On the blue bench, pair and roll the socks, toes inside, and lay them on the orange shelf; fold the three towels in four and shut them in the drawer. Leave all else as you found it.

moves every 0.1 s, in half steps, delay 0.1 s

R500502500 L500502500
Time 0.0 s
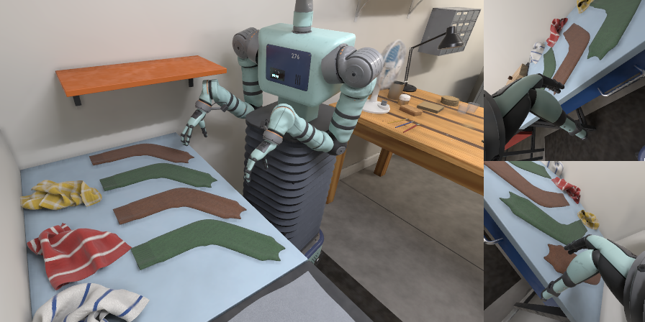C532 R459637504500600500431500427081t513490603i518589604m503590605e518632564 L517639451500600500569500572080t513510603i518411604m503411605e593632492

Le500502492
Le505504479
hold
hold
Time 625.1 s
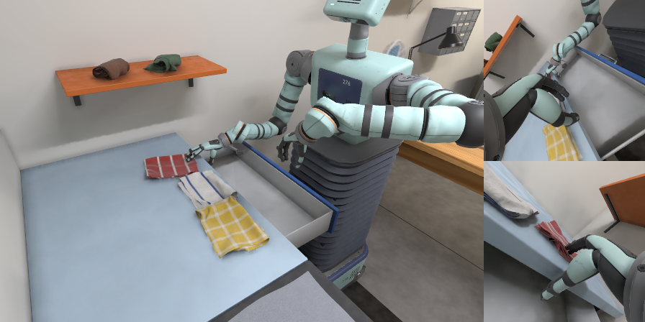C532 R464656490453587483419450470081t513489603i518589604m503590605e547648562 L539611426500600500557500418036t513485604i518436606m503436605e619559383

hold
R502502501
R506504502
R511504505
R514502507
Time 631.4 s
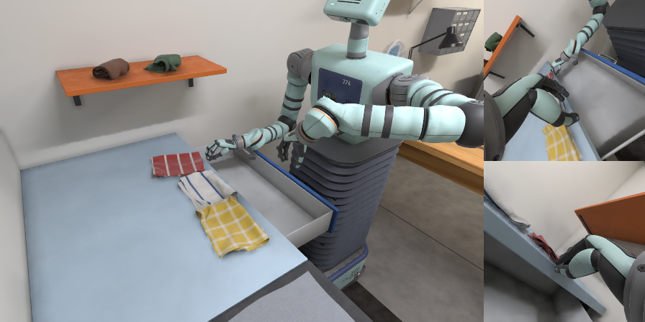C532 R473652493431567474437426477000t513534604i518544606m504543605e559648572 L539611426500600500557500418036t513485604i518436606m503436605e618559383

Rt501509497i499492497m500497498
Rt502516494i499488495m500495498
Rt501508497i499493497m500497499
Rt501503499i500497499m500499500
R502500501t501501499i499498499
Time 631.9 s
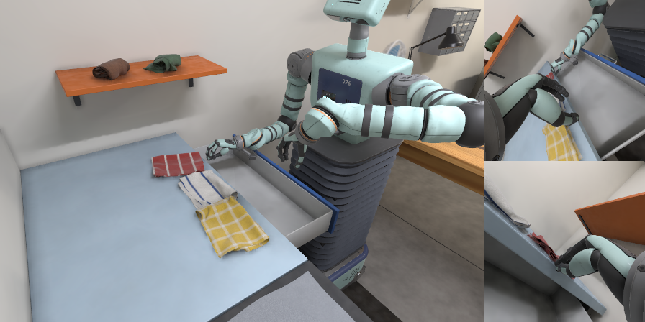C532 R473652493431567474437426477000t512536604i518542605m503541605e559648572 L539611426500600500557500418036t513485604i518436606m503436605e618559383

R502496501501500498500t501500499i500500499m500502500
R500494500502500497500t500499500i500502500m500503500
R500492500501502496500t500493500i501509500m500508500
R500492500501502496500t500496501i500505501m500505501
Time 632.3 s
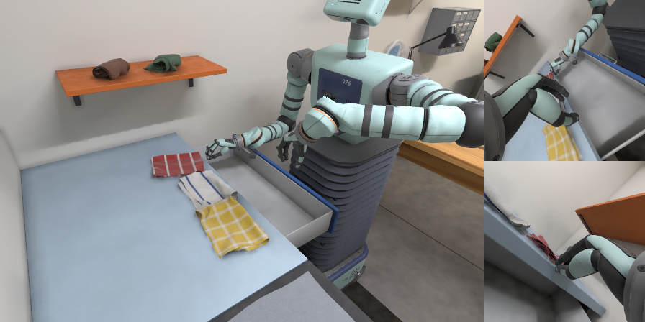C532 R473651493432569475435428476000t512533604i518545605m503544605e559648571 L539611426500600500557500418036t513485604i518436606m503436605e618559383

R500492500t501492501i500509500m500509501
R500492500502500497500t501497501i499503500m500504501
R498490499501502496500t501493500i499507500m500508500
R498492499501502496500t500499500i500501500m500501500
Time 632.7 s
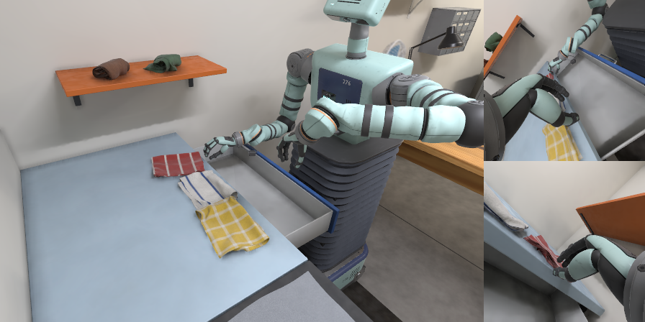C532 R473649493434571476433430476013t513527605i518552606m503552606e557648570 L539611426500600500557500418036t513485604i518436606m503436605e618559383

R497498501502500497500t500494500i500506500m500506500
R496502502502500497500t500499500i500501500m500501500
R496502499502502494500t500493500i500506500m500507500
R494502498502502494500t500499500i500501500m500501500
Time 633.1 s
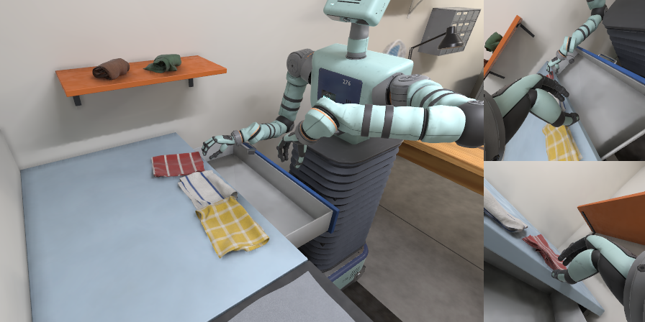C532 R472648493436574478430433476021t513523605i518556606m503556605e556648569 L539611426500600500557500418036t513485604i518436606m503436605e618559383

R494504498501500496500t500494500i500506500m500506500
R496504499501500496500t500499500i500501500m500501500
R496504499502500497500t500493500i500506500m500506500
R496504499502500497500t500499500i500501500m500501500
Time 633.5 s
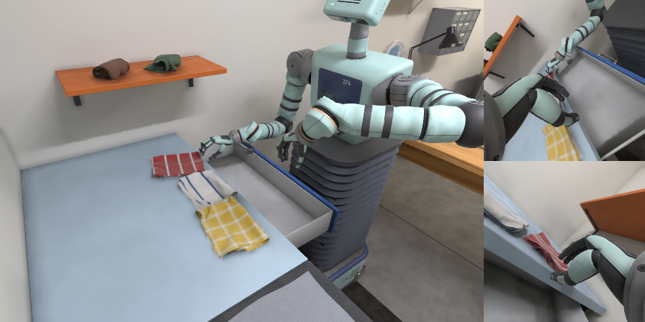C532 R470649492439576479428435475029t513519605i518560606m503561606e554648568 L539611426500600500557500418036t513485604i518436606m503436605e618559383

R496502499502500494500t500494500i500506500m500506500
R496502499502502494500t500499500i500501500m500501500
R496504499501502496500t500494500i500506500m500506500
R496504499501500496500t500499500i500501500m500500499
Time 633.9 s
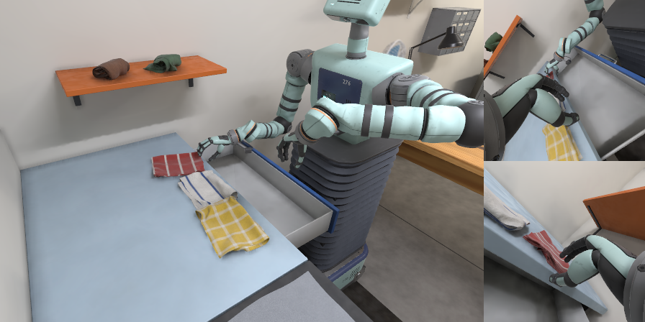C532 R469650492442579480425439475038t512515605i518565606m503565606e553648566 L539611426500600500557500418036t513485604i518436606m503436605e618559383

R494502498501500496500t500494500i500506500m500506500
R494502498502500497500t500499500i500501500m500501500
R496504499503500495500t500493500i500506500m500506500
R496506499t500489500i500510500m500510500
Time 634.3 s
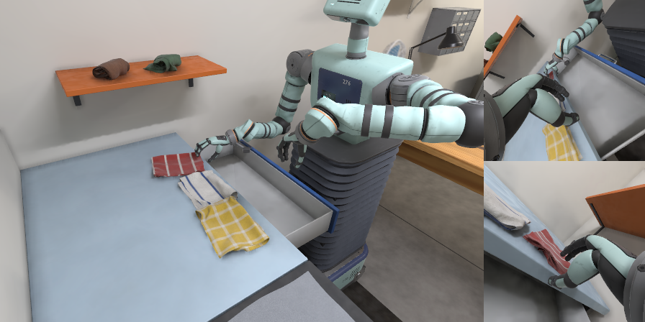C532 R468650491445581482423442474046t512511605i518569606m503569605e551648565 L539611426500600500557500418036t513485604i518436606m503436605e619559383

R498510499499500497500t500488500i500511500m500511500
R502516501
R502520501e498500506
R502520501e497500505
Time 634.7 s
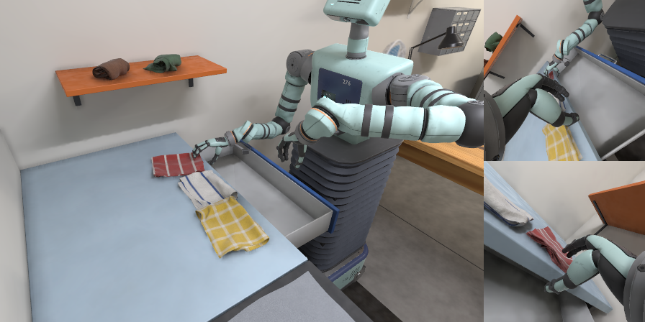C532 R468653491446582481422443474068t512499605i518579606m503579605e551648565 L539611426500600500557500418036t513485604i518436606m503436605e619559383

R501522503
R501520503
R502512501
hold
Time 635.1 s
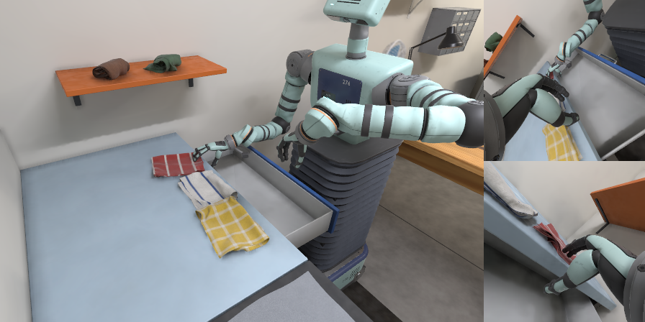C532 R468656491446582481423442474069t512498605i518580606m503580605e551648566 L539611426500600500557500418036t513485604i518436606m503436605e619559383

hold
Ri500499500m501499500
hold
R502504501
R505504503i500498500
R509504504
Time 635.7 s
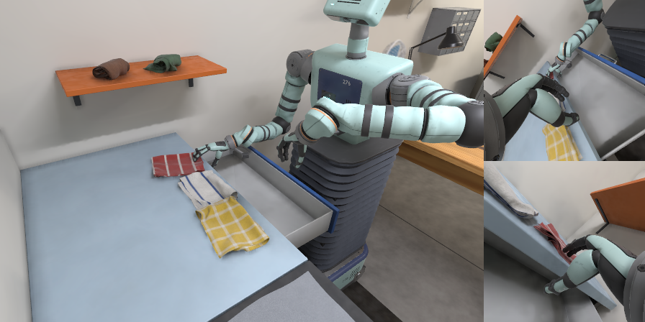C532 R468657491446582481423442474070t512498605i518581605m504581605e552648566 L539611426500600500557500418036t513485604i518436606m503436605e618559383

R513504506i500497500m500498500
R515504506e506500509
R515504506m500497500e501498513
R515504506i499497500e503498509
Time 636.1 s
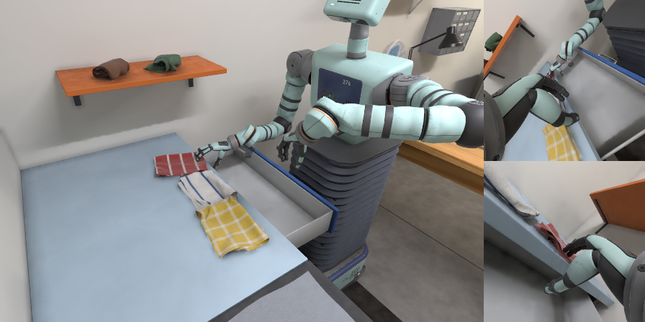C532 R471657492445582481423442474070t512498605i518581605m504581605e553648568 L539611426500600500557500418036t513485604i518436606m503436605e619559383

R515504506m500497500e507500507
R515504506i499496500e506500509
R517504507m500497500e502498511
R517504507e505498511
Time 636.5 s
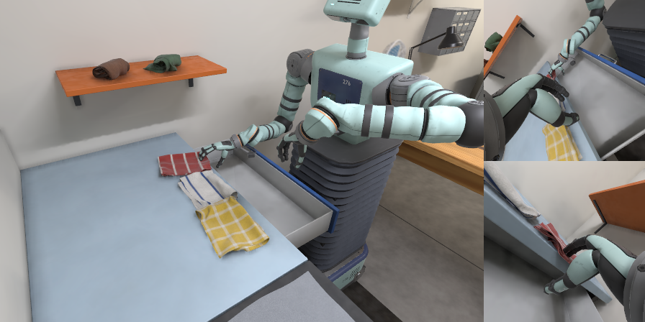C532 R474657493445582481423442474069t512498605i517580605m504580605e555648570 L539611426500600500557500418036t513485604i518436606m503436605e618559383

R514504507i500497501e507500507
Re503500502
Rm500497501
R502504501i501497501
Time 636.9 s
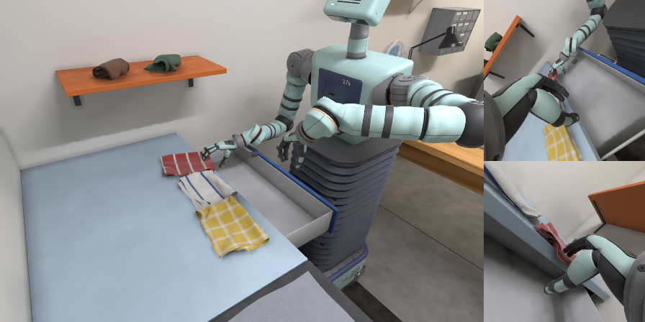C532 R476657494445582481423442474069t512498605i518580605m504580606e556648571 L539611426500600500557500418036t513485604i518436606m503436605e618559383

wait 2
R506504502
R509504504
R511506505
R511506505t500501500i500496500m500496500
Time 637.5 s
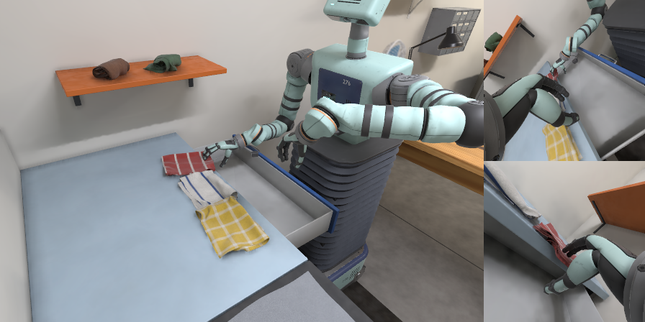C532 R478657494445582481423442474069t512498605i518580605m504580606e557648572 L539611426500600500557500418036t513485604i518436606m503436605e618559383

R506504502501500503500i499498500m500499500
R500504500498500506500t501506501i499495501m500498500
R496504499496500509500t500503500i500496500m500497500
R496504499496500509500i500496500m500495500
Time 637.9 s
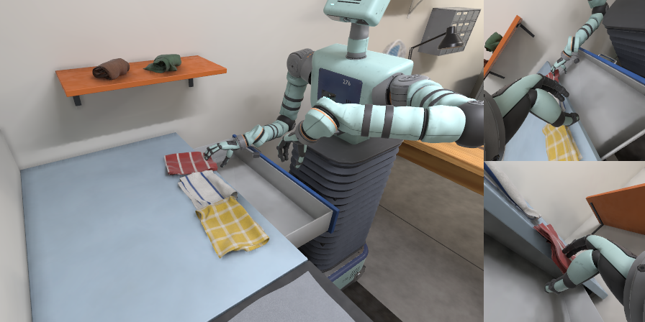C532 R478657494442579480425438475062t513502605i517577606m504577606e558648572 L539611426500600500557500418036t513485604i518436606m503436605e618559383

R496502499497500508500
R496502499497500508500t500504500i500496500m500495500
R496502499498502511500t500502500i500495500m500495500
R496502499498500511500t500505500m500495500
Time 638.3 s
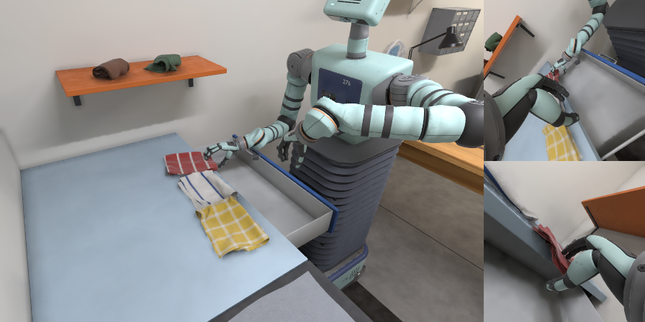C532 R476656494435573479431432477054t513505605i518572605m504571606e559648572 L539611426500600500557500418036t513485604i518436606m503436605e618559383

R497500501496500509500t500507500i500495500m500495500
R497500501497500508500t500509500i500495500m500495500
R496500499497500508500i500495500m500495500
R497500501496500509500t500503500i500495500m500494500
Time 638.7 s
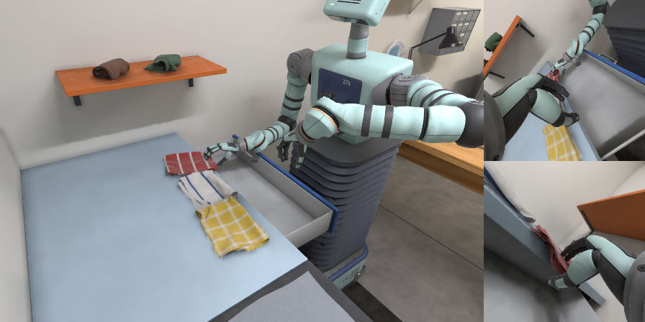C532 R475656494431569477435428478042t513512605i518567605m504566606e560648572 L539611426500600500557500418036t513485604i518436606m503436605e618559383

R497500501t500503500i500495500
R497498501t500504500i500495500m500495500
R497496501i500495500
R498496499t500506500i500495500m500495500e489500502
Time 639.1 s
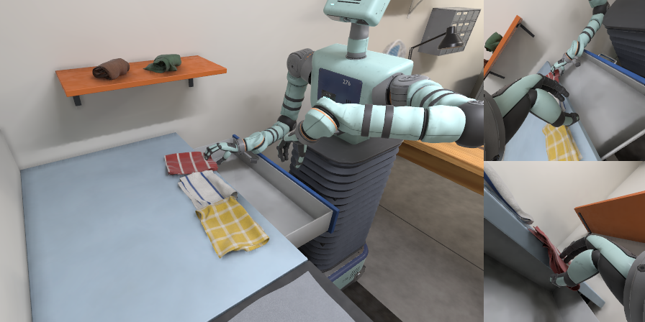C532 R475655493430567476436426479033t513516605i518562605m504561606e559648572 L539611426500600500557500418036t513485604i518436606m503436605e618559383

R498498499t500506500i500495500
R497498501t500506499i500497499m500498499
R499496502t501513497i500492498m500495498
R499496502t502518495i500488497m500492498
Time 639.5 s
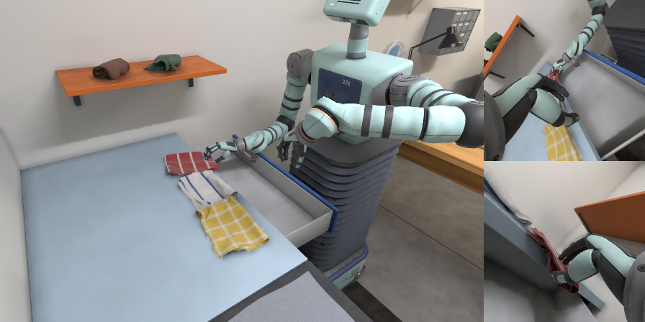C532 R474654493430567476436426479020t513524604i517556605m504556605e558648572 L539611426500600500557500418036t513485604i518436606m503436605e618559383

R497496501t502517494i500489497m500493498
R498496499t501512496i500492498m500495499
R498496499i500493498m500496499
R497496501
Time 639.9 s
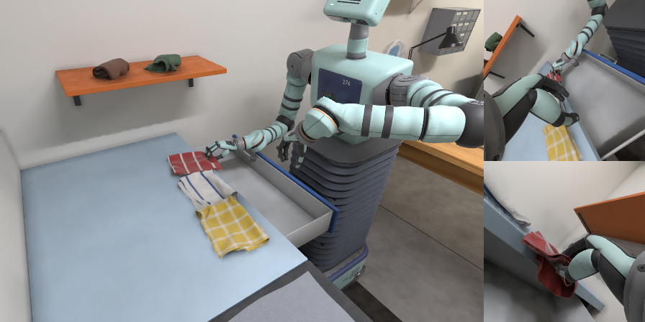C532 R473653493430567476436426479002t514535601i518549604m504550603e557648572 L539611426500600500557500418036t513485604i518436606m503436605e618559383

R499498502t500508497i499492498m500496499
Rt500509497m500496499
Ri499491497m500496499
Rt501510496m500496499
Rt501511496i500490497m500495499
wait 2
Rt500512495i499489496m501495498
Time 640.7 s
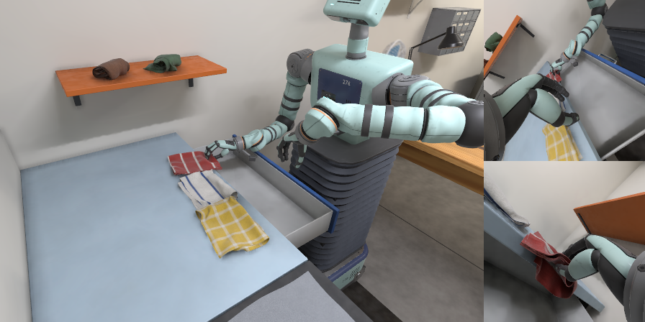C532 R473652493430567476436426479001t514534603i517548605m504547604e557648572 L539611426500600500557500418036t513485604i518436606m503436605e618559383

Rt500513495
hold
Rm500495498
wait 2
R502492501501500498500
R503484502501500496500
R502482504502500494500
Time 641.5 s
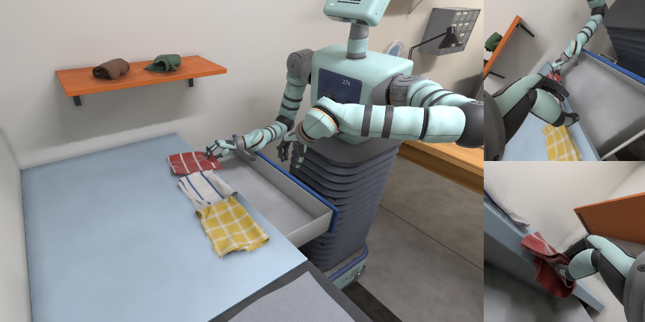C532 R473651493430568477436427478000t514534603i517548605m504546605e557648572 L539611426500600500557500418036t513485604i518436606m503436605e618559383

R502482504502500494500
R503482502502500494500
R505480503502500494500
R505472503503500492500
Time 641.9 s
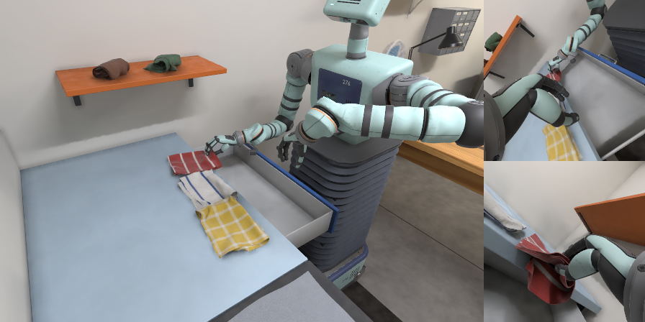C532 R474647493434572478432430477000t514534603i517548605m504546605e556648571 L539611426500600500557500418036t513485604i518436606m503436605e618559383

R503464502505498489500
R503460502505496486500
R505460503505498486500
R506458502505498486500e476498474
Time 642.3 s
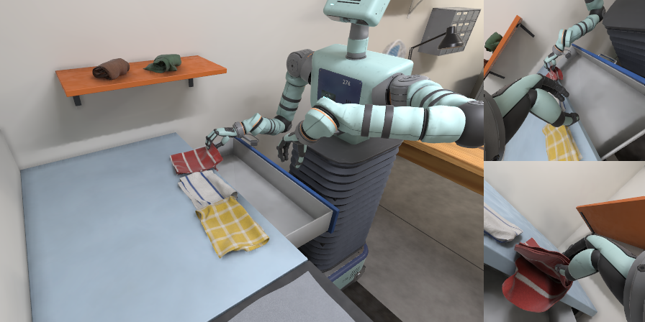C532 R475639494441578479426437474000t514534603i517548605m504546604e552648568 L539611426500600500557500418036t513485604i518436606m503436605e618559383

R506462502505496486500
R503478502503498492500
Rm500495498
hold
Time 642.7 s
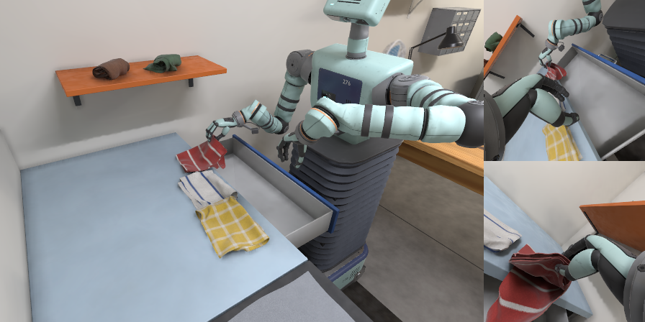C532 R476632494448583480422444471000t514534603i517548605m504546604e549648564 L539611426500600500557500418036t513485604i518436606m503436605e619559383

R502500501i500488496
hold
R501502503t501514494i500488495
R498502506t501515494m501495498 B500501500
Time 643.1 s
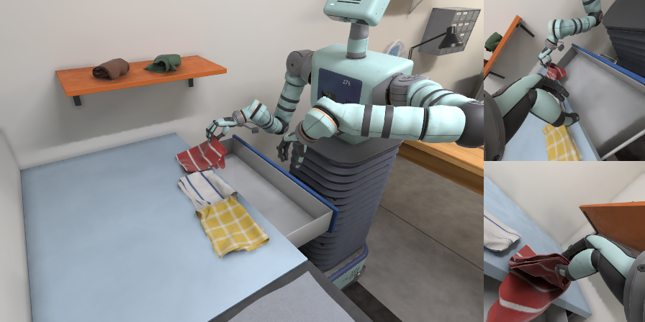C532 R476632494447583480422444471000t514534603i518547605m503546605e549648564 L539611426500600500557500418036t513485604i518436606m503436605e619559383

R497502508 B500503500
R496500509 B500506500
R494500513 B500508500
R493500514 B500509500
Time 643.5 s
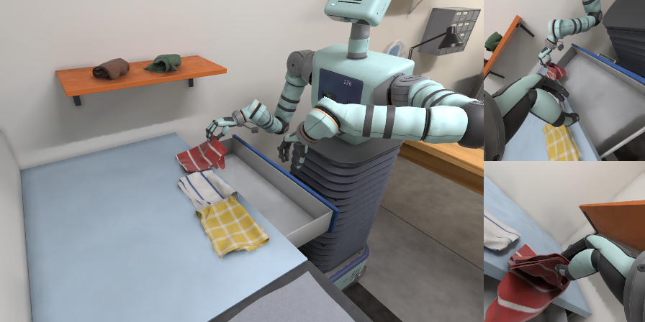C532 R476632494448583480422444471000t515534603i518548605m504546605e550648564 L540611423500600500557500418036t513485604i518436606m503436605e620559381

R489502519 B500511500
R487502523 B500512500
R487500523 B500513500
R486500524 B500514501
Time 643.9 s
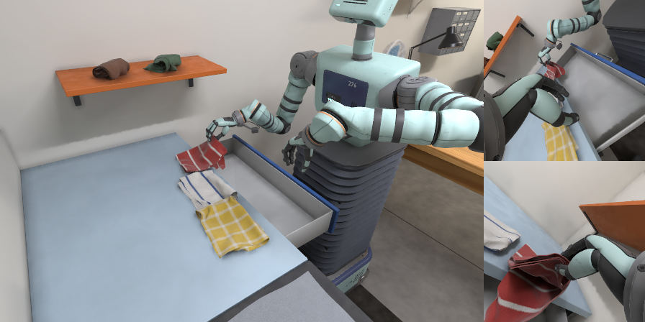C532 R476632494448583480422444471000t515534603i518548605m504546605e552647564 L543611420500600500557500418036t513485604i518436606m503436605e623559377

R485502526 B500515501
R485502526 B500516500
R484500527 B500516500
R485500526e487490525 B500515500
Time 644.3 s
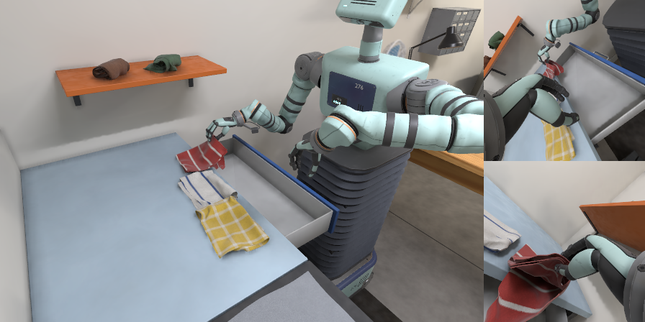C532 R476632494448583480422444471000t515534603i518548605m504546605e554646563 L547611414500600500557500418036t513485604i518436606m503436605e627559371

R485502526 B500514500
R485502526 B500514500
R487502523 B500513500
R489502519 B500512500
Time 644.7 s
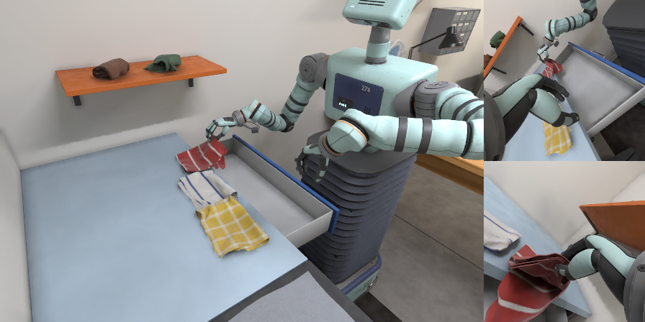C532 R476632494448583480422444471000t515534603i518548605m504546605e556644563 L551611409500600500557500418036t513485604i518436606m503436605e630559366

R490502518 B500510501
R491500516 B500508501
R493500514 B500506500
R496502509 B500505500
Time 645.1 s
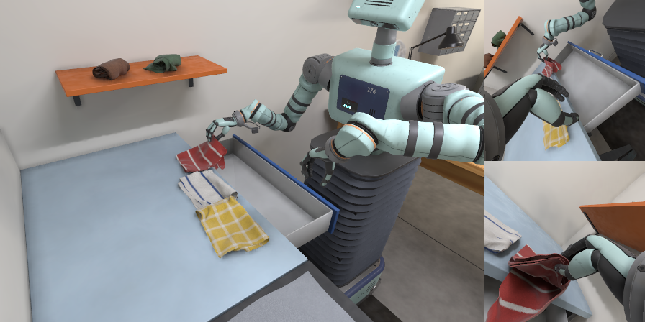C532 R476632494448583480422444471000t515534603i518548605m504546605e557643562 L553611405500600500557500418036t513485604i518436606m503436605e633559363

hold
hold
hold
R501502503
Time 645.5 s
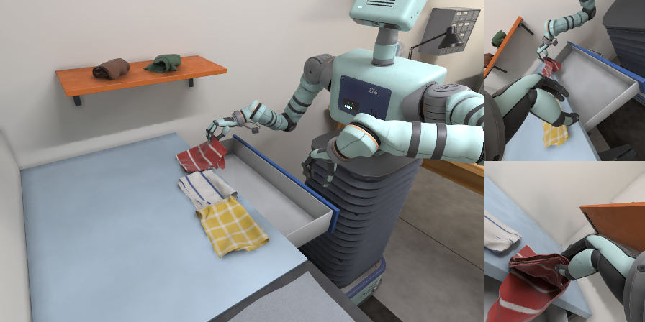C532 R476632494448583480422444471000t515534603i518548605m504546605e558642562 L553611405500600500557500418036t513485604i518436606m503436605e633559362

hold
hold
hold
R504484501502498497500
R507466500503496492500
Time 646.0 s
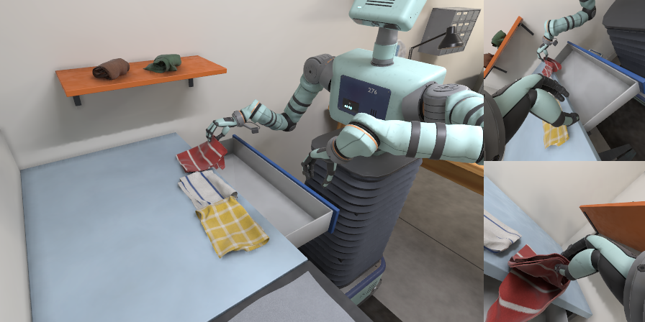C532 R476631494449584480422445470000t515534603i518548605m504546605e556642562 L553611405500600500557500418036t513485604i518436606m503436605e633559362

R508460498503496492500
R508462498503496492500
R508462498504496491500
R508460498504496491500
